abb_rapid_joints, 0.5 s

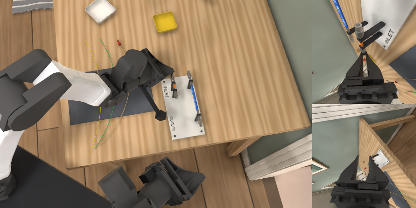R joints 65 7 129 27 153 -2, 310 -122 171, 86 -26 -43, -32 38 -87, 30. L joints 20 40 116 -36 97 72, 568 87 64, 85 -19 -50, -37 46 -81, 8. Camera 201 -80 912, 29 17 -94, 49 -87 -1
T_ROB_R: MoveAbsJ [65.3,7.1,129.0,27.3,153.2,-2.2], vmax, fine, tool0;
T_ROB_R: g_MoveTo 30.3;
T_ROB_L: MoveAbsJ [20.5,40.3,116.2,-36.4,96.7,72.5], vmax, fine, tool0;
T_ROB_L: g_MoveTo 8.1;

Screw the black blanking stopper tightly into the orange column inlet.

T_ROB_R: g_MoveTo 30.0;
T_ROB_L: MoveAbsJ [18.3,57.9,121.4,-82.2,90.3,85.5], vmax, fine, tool0;
T_ROB_L: g_MoveTo 3.2;
